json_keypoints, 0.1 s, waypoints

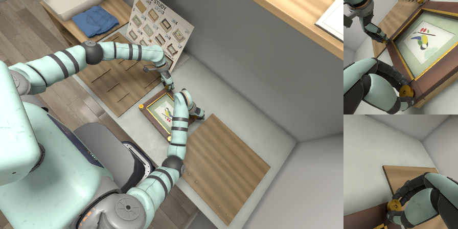R 537 -171 58, 0 0 -100, 49 -87 0, 18, tips 13 24 105, 20 54 105, 5 55 105. L 558 64 57, 0 0 -100, 1 100 0, 17, tips 13 -24 104, 20 -53 105, 5 -54 105. Base. Camera 183 -228 871, 31 18 -93, 68 -73 8
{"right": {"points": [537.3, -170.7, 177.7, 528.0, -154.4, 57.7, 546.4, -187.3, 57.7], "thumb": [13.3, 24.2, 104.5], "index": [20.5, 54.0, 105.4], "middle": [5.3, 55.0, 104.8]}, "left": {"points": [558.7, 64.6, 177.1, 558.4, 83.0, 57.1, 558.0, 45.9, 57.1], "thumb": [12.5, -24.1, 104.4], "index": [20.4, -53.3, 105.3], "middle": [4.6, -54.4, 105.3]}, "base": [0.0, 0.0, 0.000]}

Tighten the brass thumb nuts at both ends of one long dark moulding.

{"right": {"points": [537.8, -170.9, 178.2, 528.7, -155.8, 58.2, 546.2, -186.6, 58.2], "thumb": [12.4, 24.3, 104.6], "index": [20.3, 53.8, 105.3], "middle": [5.4, 54.7, 104.8]}, "left": {"points": [559.1, 64.3, 176.8, 558.8, 81.7, 56.8, 558.7, 47.3, 56.8], "thumb": [12.5, -24.4, 104.3], "index": [20.4, -53.0, 105.1], "middle": [4.6, -54.2, 105.2]}, "base": [0.9, 0.0, 0.000]}
